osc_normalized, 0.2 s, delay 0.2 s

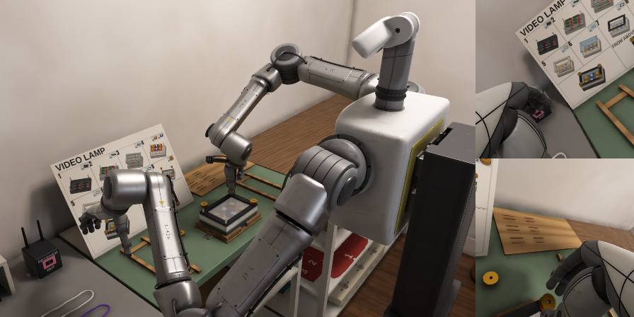R 557 -50 88, 2 -1 -100, 65 -76 2, 27, tips 15 29 134, 25 72 135, 7 72 136, -11 44 71. L 541 440 162, 0 -1 -100, -100 0 0, 104, tips 7 24 126, 25 -126 126, 7 -126 127, -11 -127 123. Base. Camera -246 914 830, 56 -70 -45, -78 -63 1

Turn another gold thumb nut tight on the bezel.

[0.002, -0.004, -0.002, -0.002, 0.000, 0.710, 0.48, 0.000, 0.000, 0.000, 0.000, 0.000, 0.000, 0.000, 0.000, 0.000, 0.000, 0.000, 0.000, 0.000, 0.000, 0.000, 0.000, 0.000, 0.000, -1.00, 0.000, 0.000, 0.000, 0.000, 0.000, 0.000, 0.000, 0.000, 0.000, 0.000, 0.000, 0.000, 0.000, 0.000, 0.000]
